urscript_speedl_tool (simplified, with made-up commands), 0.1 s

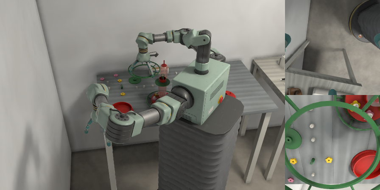R -14 1152 1773, 0 100 0, -37 0 -93, 142, tips 0 -101 135, 84 49 138, -83 47 140. L -208 1035 1062, 0 100 0, 59 0 81, 142, tips 0 82 147, 71 -41 147, -71 -41 147. Base. Camera 1352, -1 61 79, 100 2 0

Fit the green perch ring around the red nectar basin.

right: speedl(in_tool([-0.092, 0.191, 0.092, 0.00, 0.00, 0.00]), a=5)
right: rq_move(0)
right: set_thumb([0.000, 0.000, 0.000])
right: set_index([0.000, 0.000, 0.000])
right: set_middle([0.000, 0.000, 0.000])
left: speedl(in_tool([0.000, 0.000, 0.000, 0.00, 0.00, 0.00]), a=5)
left: rq_move(0)
left: set_thumb([0.000, 0.000, 0.000])
left: set_index([0.000, 0.000, 0.000])
left: set_middle([0.000, 0.000, 0.000])
set_base([0.000, 0.000, 0.00])
